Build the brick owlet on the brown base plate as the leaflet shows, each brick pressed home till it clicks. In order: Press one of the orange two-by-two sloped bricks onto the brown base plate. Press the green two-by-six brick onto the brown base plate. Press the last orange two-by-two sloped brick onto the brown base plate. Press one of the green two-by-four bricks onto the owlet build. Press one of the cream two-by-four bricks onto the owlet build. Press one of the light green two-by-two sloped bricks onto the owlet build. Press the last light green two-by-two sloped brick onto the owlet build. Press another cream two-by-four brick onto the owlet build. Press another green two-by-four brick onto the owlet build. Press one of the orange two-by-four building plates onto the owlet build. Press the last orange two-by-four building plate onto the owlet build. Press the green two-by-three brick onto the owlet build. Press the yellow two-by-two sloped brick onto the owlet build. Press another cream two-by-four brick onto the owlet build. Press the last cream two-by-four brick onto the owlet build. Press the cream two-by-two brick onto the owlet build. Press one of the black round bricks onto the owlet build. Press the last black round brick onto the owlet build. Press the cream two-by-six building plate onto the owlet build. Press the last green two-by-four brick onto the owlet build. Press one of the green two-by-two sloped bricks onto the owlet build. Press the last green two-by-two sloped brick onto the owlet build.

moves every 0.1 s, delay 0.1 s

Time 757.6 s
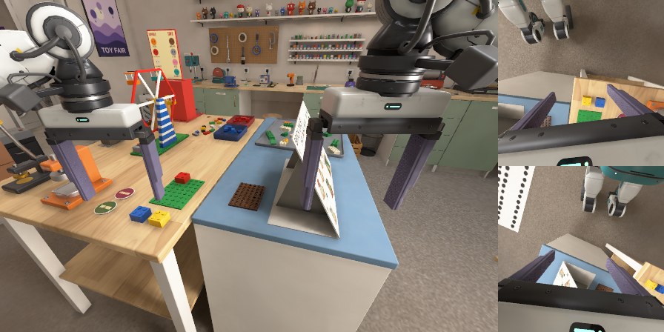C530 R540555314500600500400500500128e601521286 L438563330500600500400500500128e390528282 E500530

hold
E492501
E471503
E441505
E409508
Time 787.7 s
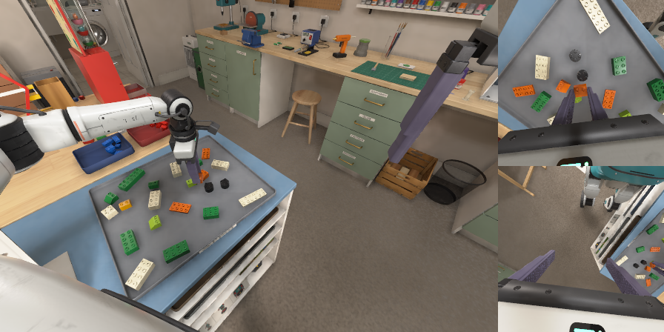C545 R567549297500600500406500534128e614515250 L453628362500600501512501401030e401551312 E520545

L451501477499482500500
L451500477499481500500
L450501477499481500500
L450501478499482500500
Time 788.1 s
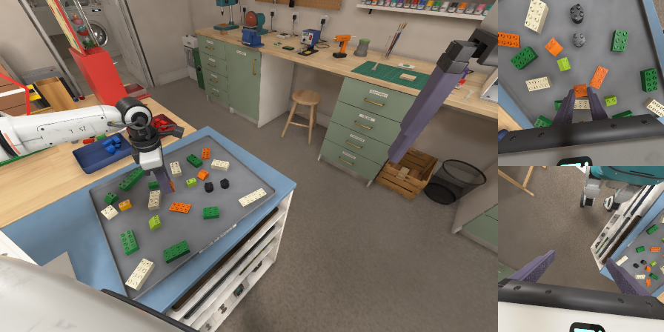C545 R567549297500600500406500534128e614515250 L431628352500600501540501408030e384548298 E520545

L451501477499482500500
L451500477500481500500
L450501477500482500500
L450501477499482500500
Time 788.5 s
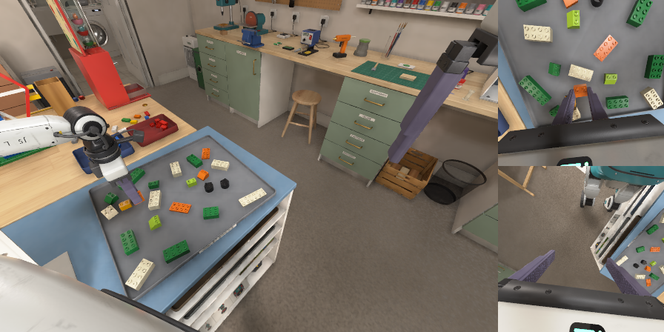C545 R567549297500600500406500534128e614515250 L411629343500600501562501421030e372542282 E520545

L451501477499482500500
L451501478500481500500
L451500478500481501500
L450500477500482501500e494489470
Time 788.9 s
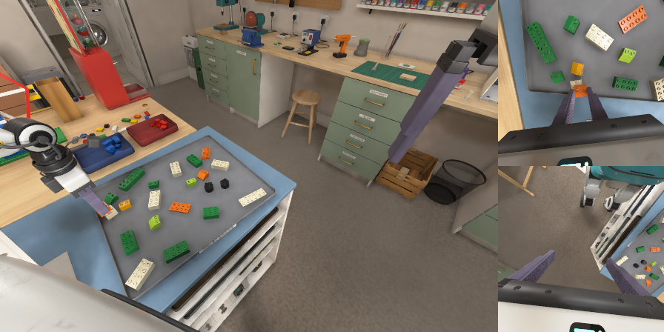C545 R567549297500600500406500534128e614515250 L387629332500600500583500445030e366535267 E520545

L450501477500482500500
L451501478500482500500
L451501477500482501500
L451500477500481501500
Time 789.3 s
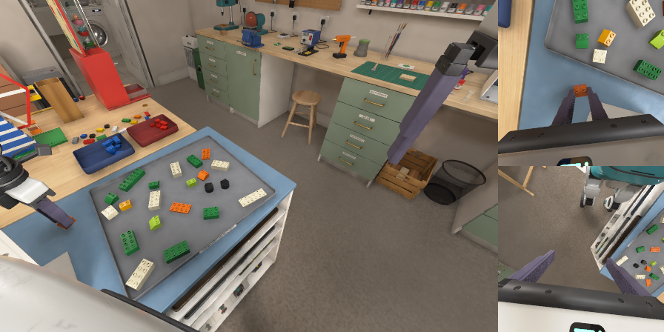C545 R567550297500600500406500534128e614516250 L365630322500600500595500470030e364530255 E520545

L452500476500481500500
L455501471500482500500e500497482
L458501466500482501500e501496478
L462500461500482501500e501496479
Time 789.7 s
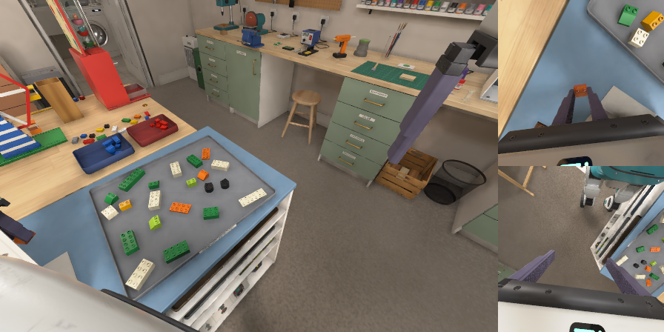C545 R567550297500600500406500534128e614516250 L344630310500600500600500498030e364528247 E520545

L465500459500482500500e502496478
L466501458500481500500e502498480
L466501458500481500500
L466501458500482500500
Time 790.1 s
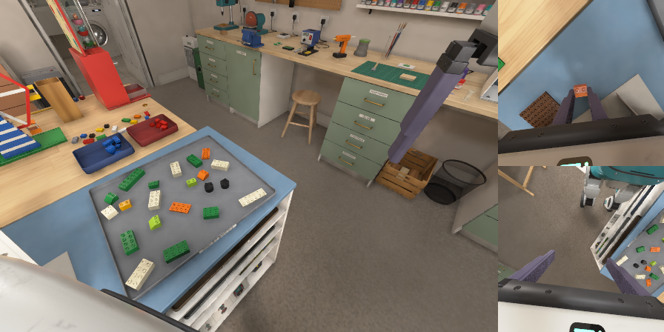C545 R567549297500600500406500534128e614515250 L329630292500600500596500527030e365526238 E520545

L466501458500482501500
L466500458500482501500
L466500458499482500500e500512491
L468502460499483500500
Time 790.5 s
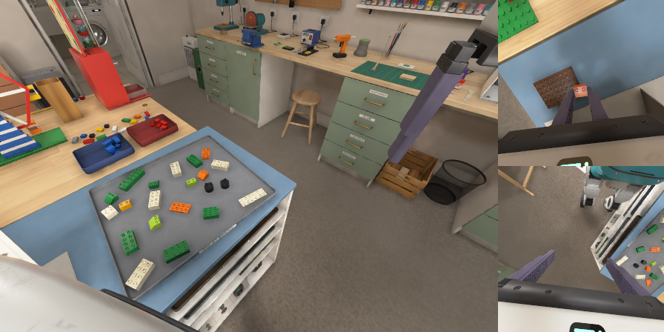C545 R567549297500600500406500534128e614515250 L315630275500600501587500550030e366527232 E520545

L471504465500484501500
L478505473500488501500
L485507482499492500500
L492506491
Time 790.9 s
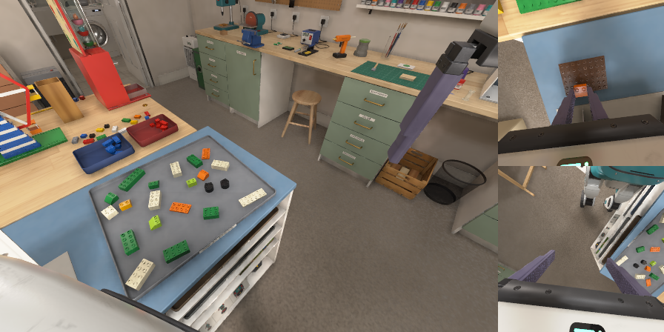C545 R567549297500600500406500534128e614516250 L302632259500600501572499570030e365534230 E520545

L497504497
L500502500500500501500
hold
hold
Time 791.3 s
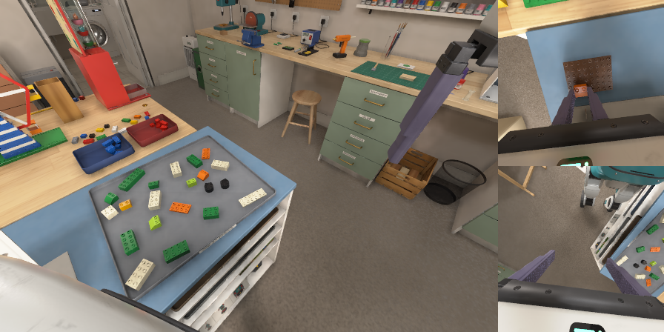C545 R567549297500600500406500534128e614516250 L301634258500600500570500571030e365536231 E520545

hold
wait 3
L499500498
L499501497
L499501497
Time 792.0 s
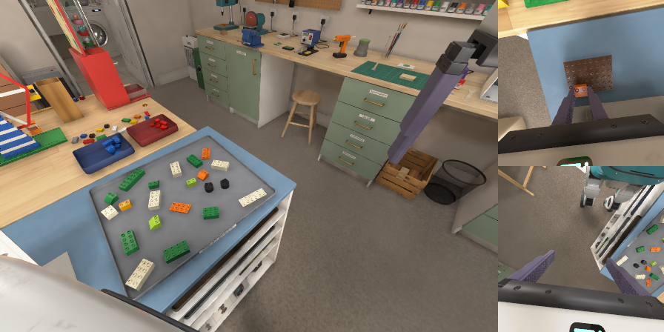C545 R567549297500600500406500534128e614515250 L301634257499600500570500571030e365536231 E520545

L499501497
L499503498
L500505499
L500506500
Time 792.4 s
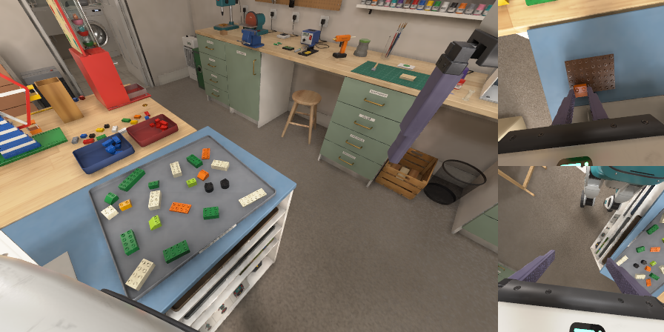C545 R567549297500600500406500534128e614516250 L301635256499600500570500571030e365537231 E520545

L500507500
L500506500
L500504500
L500504500
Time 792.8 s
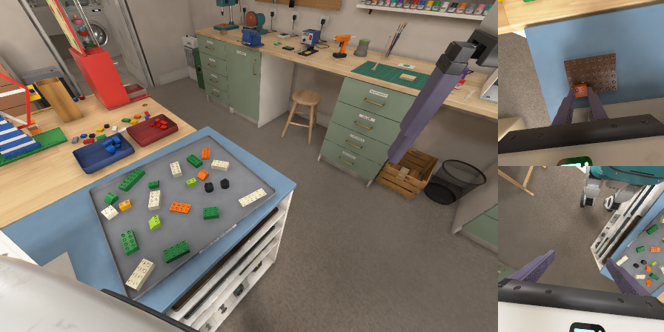C545 R567549297500600500406500534128e614515250 L301637256499600500570500571030e365539232 E520545

L500506500
L500508500
L500509500
L500508500500500499500
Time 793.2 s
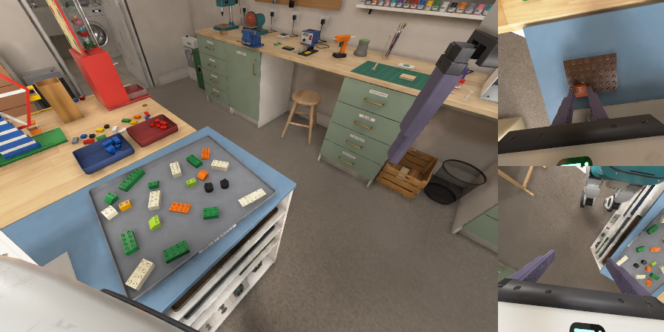C545 R566550297500600500406500534128e614516250 L300639256499600500570500571030e364540232 E520545

hold
hold
hold
L500504500
L500500500500500500515
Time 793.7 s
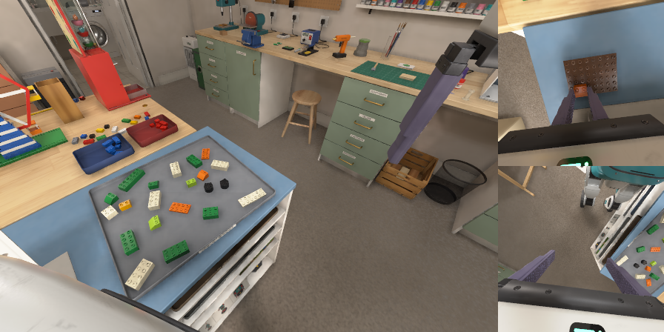C545 R566550297500600500406500534128e614516250 L300639256499600500570500571030e364540233 E520545

L500499500500500500512
hold
hold
L500499500
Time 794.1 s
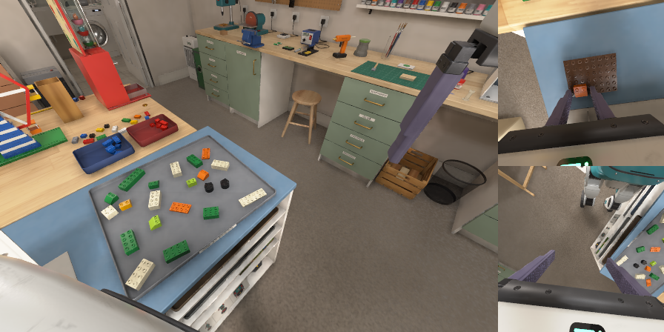C545 R567549297500600500406500534128e614515250 L300638256499600500570500571045e365539232 E520545

L500494500
L501487501
L504477504500502499500
L509472511500504499500
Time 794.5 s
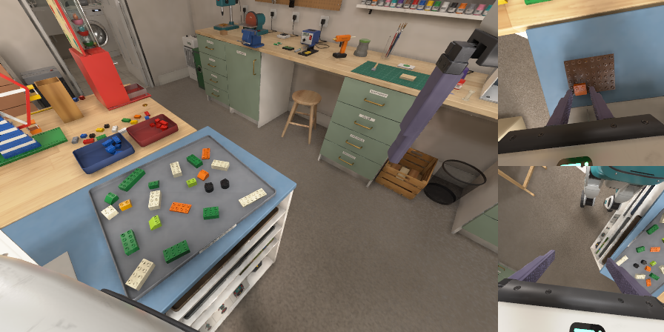C545 R567549297500600500406500534128e614515250 L301636256499600500570500571042e365537231 E520545

L519480525500507500500
L529491536500510500503e502481499
L533499541500511500500e501487503
L533501542500512500500e500491507
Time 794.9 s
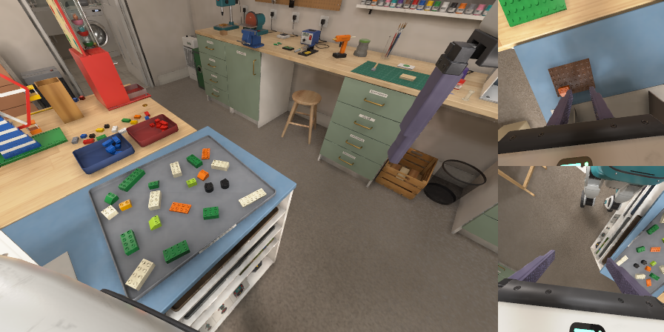C545 R567549297500600500406500534128e614515250 L309627266500600500577500563042e366527230 E520545

L533502542500512499500
L533502542500512499500
L533502542501512499500
L533501542501512500500
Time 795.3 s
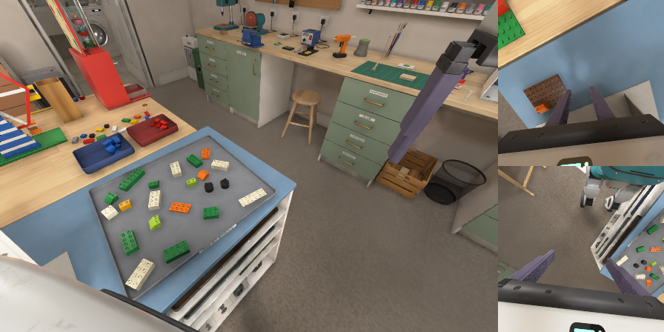C545 R567549297500600500406500534128e614515250 L323628285500600499588501548045e366523235 E520545

L533501542500512500500e498501519
L533502542500512499500e497507521
L533502542500512499500e498508522
L533501542500511500500e499507524
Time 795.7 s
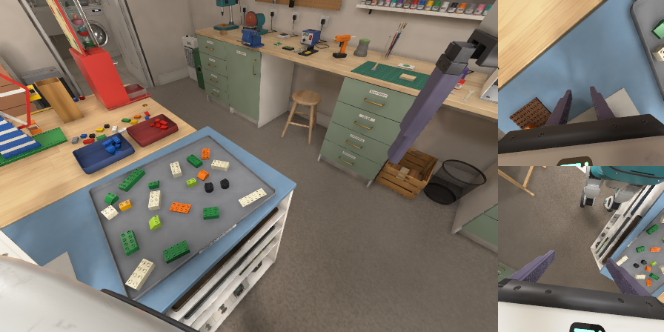C545 R567549297500600500406500534128e614515250 L340628306500600500596500529045e365524244 E520545

L533501542500511500500e499511527
L533502541500512500500
L533502542501512500500
L533502541501512500500
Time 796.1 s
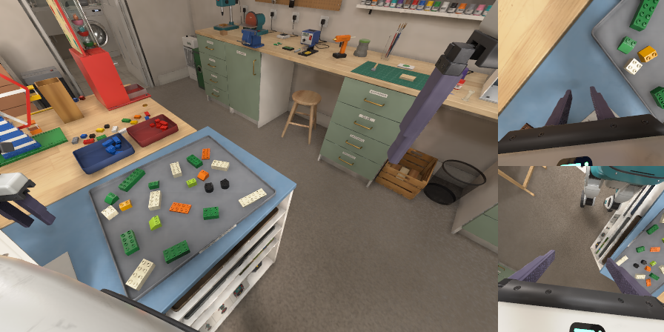C545 R567550297500600500406500534128e614516250 L354629324500600500599500511045e365529256 E520545

L532501542500512500500
L533501542500512500500
L533502542500512500500
L533501542501512500500
